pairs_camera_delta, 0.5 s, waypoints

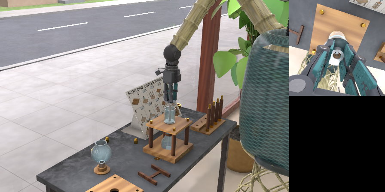R 134 5 1667, -1 93 36, 59 -29 76, 22. Base. Camera 919, 1 -93 -36

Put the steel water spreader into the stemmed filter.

position x=+0 y=+24 z=+9 rotation rx=-0.6 ry=-0.1 rz=-0.3 grip=-22 | base forward=+0 left=+0 turn_left=+0.0
